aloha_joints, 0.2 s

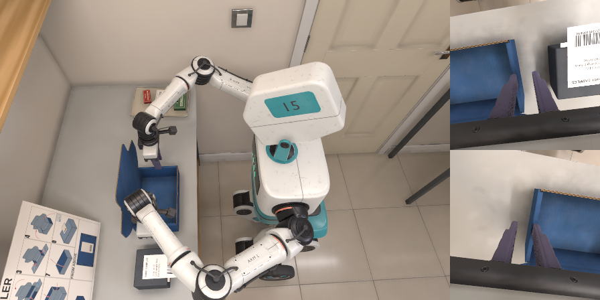R joints 111 22 -102 80 -70 89 -126, 510 -99 930, 0 1 -100, -4 100 1, 30. L joints 114 33 -105 88 -70 89 -127, 500 172 930, 0 0 -100, -3 100 0, 30. Torso joints 258. Base. Camera 278 501 2005, -3 -52 -86, -100 3 1
[1.984, 0.585, -1.834, 1.533, -1.227, 1.556, -2.215, 0.23, 1.935, 0.384, -1.778, 1.401, -1.227, 1.561, -2.198, 0.23, 0.258, 0.000, 0.000, 0.000]

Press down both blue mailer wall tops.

[1.956, 0.583, -1.847, 1.533, -1.245, 1.532, -2.217, 0.23, 1.908, 0.379, -1.789, 1.395, -1.243, 1.542, -2.202, 0.23, 0.257, 0.000, 0.000, 0.000]
